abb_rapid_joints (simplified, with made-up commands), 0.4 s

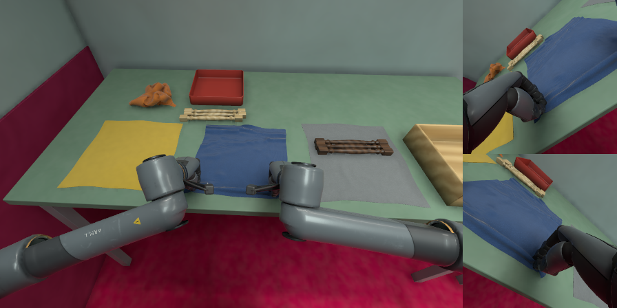R joints 30 59 -63 137 14 -85 85, 453 -118 17, 1 0 -100, 100 -9 1, 0, tips 16 37 124, 24 49 125, 6 49 125, -13 48 121. L joints 20 51 -52 134 12 -82 67, 465 107 17, 1 0 -100, -100 7 -1, 0, tips 16 -43 122, 24 -53 124, 6 -55 124, -13 -49 121. Torso joints 585. Base. Head 0 49. Camera 128 0 538, 66 0 -75, 0 -100 0
T_ROB_R: MoveAbsJ [30.1,59.3,-62.9,137.3,14.0,-85.5,85.4], v10, fine, tool0;
T_ROB_R: g_MoveTo 0.0;
T_ROB_R: Set_thumb [15.8,37.2,124.3];
T_ROB_R: Set_index [23.7,49.3,124.6];
T_ROB_R: Set_middle [5.6,48.9,124.9];
T_ROB_R: Set_ring [-12.6,47.6,121.2];
T_ROB_L: MoveAbsJ [20.2,50.9,-51.5,134.2,12.5,-82.3,66.7], v10, fine, tool0;
T_ROB_L: g_MoveTo 0.0;
T_ROB_L: Set_thumb [16.5,-43.1,121.6];
T_ROB_L: Set_index [24.0,-52.7,124.5];
T_ROB_L: Set_middle [5.6,-54.6,124.1];
T_ROB_L: Set_ring [-12.8,-49.4,120.7];
Set_torso [585.2];
Set_base [0.0,0.0,0.0];
Set_head [0.1,48.7];

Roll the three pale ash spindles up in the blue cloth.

T_ROB_R: MoveAbsJ [29.9,59.4,-63.1,137.5,13.8,-85.5,85.5], v10, fine, tool0;
T_ROB_R: g_MoveTo 4.3;
T_ROB_R: Set_thumb [16.8,32.2,123.3];
T_ROB_R: Set_index [24.7,60.0,125.6];
T_ROB_R: Set_middle [5.6,60.6,124.9];
T_ROB_R: Set_ring [-13.6,61.3,122.2];
T_ROB_L: MoveAbsJ [19.9,50.9,-51.7,134.4,12.1,-82.3,66.8], v10, fine, tool0;
T_ROB_L: g_MoveTo 10.3;
T_ROB_L: Set_thumb [17.0,-31.2,123.1];
T_ROB_L: Set_index [25.0,-63.9,124.9];
T_ROB_L: Set_middle [5.6,-64.7,124.6];
T_ROB_L: Set_ring [-13.8,-62.6,121.8];
Set_head [0.2,48.6];
